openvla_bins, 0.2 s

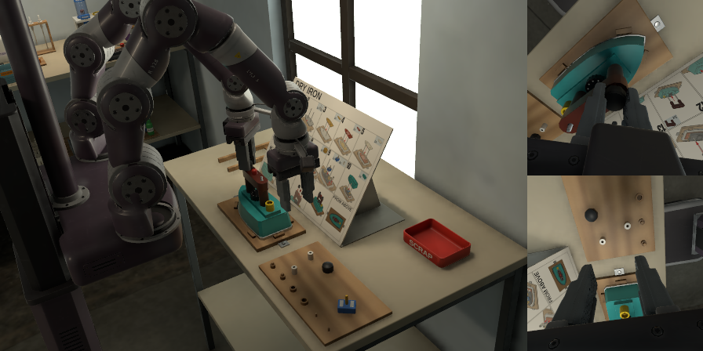R 69 50 1198, 10 86 51, -88 31 -35, 44. L -41 -33 1425, 9 86 51, 39 -50 78, 23. Base. Camera 1664, -10 -86 -51

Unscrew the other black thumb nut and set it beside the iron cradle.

128 128 128 128 128 128 118 128 128 128 127 120 123 0 128 128 128
